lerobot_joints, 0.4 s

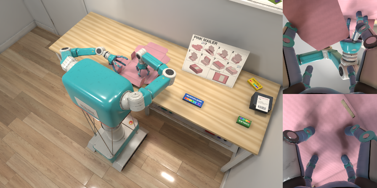R joints 78 27 -71 92 77 -90 -104, 441 -40 15, 0 0 -100, -100 -5 0, 75, tips 0 -44 123, 44 0 123, 0 44 123, -46 0 123. L joints 29 60 -38 129 -75 37 90, 348 92 103, 6 -94 -33, 68 28 -67, 118, tips 0 66 123, 70 0 121, 0 -66 123, -66 0 123. Torso joints 324. Base. Camera -380 -684 1322, 41 34 -84, 58 -82 -5
{"right_j1.pos": 78.4, "right_j2.pos": 27.0, "right_j3.pos": -70.6, "right_j4.pos": 92.5, "right_j5.pos": 77.3, "right_j6.pos": -89.7, "right_j7.pos": -103.6, "right_grip.pos": 60, "right_thumb_x.pos": 0.0, "right_thumb_y.pos": -44.5, "right_thumb_z.pos": 123.1, "right_index_x.pos": 44.2, "right_index_y.pos": 0.0, "right_index_z.pos": 123.1, "right_middle_x.pos": 0.0, "right_middle_y.pos": 44.1, "right_middle_z.pos": 122.9, "right_ring_x.pos": -45.6, "right_ring_y.pos": 0.0, "right_ring_z.pos": 123.3, "left_j1.pos": 28.8, "left_j2.pos": 60.0, "left_j3.pos": -37.7, "left_j4.pos": 128.8, "left_j5.pos": -74.6, "left_j6.pos": 36.6, "left_j7.pos": 89.8, "left_grip.pos": 94, "left_thumb_x.pos": 0.0, "left_thumb_y.pos": 66.1, "left_thumb_z.pos": 123.3, "left_index_x.pos": 70.4, "left_index_y.pos": 0.0, "left_index_z.pos": 121.4, "left_middle_x.pos": 0.0, "left_middle_y.pos": -65.5, "left_middle_z.pos": 123.2, "left_ring_x.pos": -66.3, "left_ring_y.pos": 0.0, "left_ring_z.pos": 122.9, "t1.pos": 323.8, "forward.pos": 0.0, "left.pos": 0.0, "turn_left.pos": 0.0}

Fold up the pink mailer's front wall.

{"right_j1.pos": 77.5, "right_j2.pos": 26.7, "right_j3.pos": -71.5, "right_j4.pos": 92.0, "right_j5.pos": 76.8, "right_j6.pos": -89.0, "right_j7.pos": -104.5, "right_grip.pos": 60, "right_thumb_x.pos": 0.0, "right_thumb_y.pos": -44.4, "right_thumb_z.pos": 123.2, "right_index_x.pos": 43.3, "right_index_y.pos": 0.0, "right_index_z.pos": 123.9, "right_middle_x.pos": 0.0, "right_middle_y.pos": 45.1, "right_middle_z.pos": 123.2, "right_ring_x.pos": -48.6, "right_ring_y.pos": 0.0, "right_ring_z.pos": 124.3, "left_j1.pos": 23.4, "left_j2.pos": 50.6, "left_j3.pos": -28.7, "left_j4.pos": 117.0, "left_j5.pos": -58.3, "left_j6.pos": 43.2, "left_j7.pos": 69.1, "left_grip.pos": 94, "left_thumb_x.pos": 0.0, "left_thumb_y.pos": 66.0, "left_thumb_z.pos": 123.3, "left_index_x.pos": 57.3, "left_index_y.pos": 0.0, "left_index_z.pos": 125.1, "left_middle_x.pos": 0.0, "left_middle_y.pos": -65.8, "left_middle_z.pos": 123.1, "left_ring_x.pos": -66.6, "left_ring_y.pos": 0.0, "left_ring_z.pos": 122.8, "t1.pos": 323.0, "forward.pos": 0.1, "left.pos": 0.0, "turn_left.pos": 0.0}
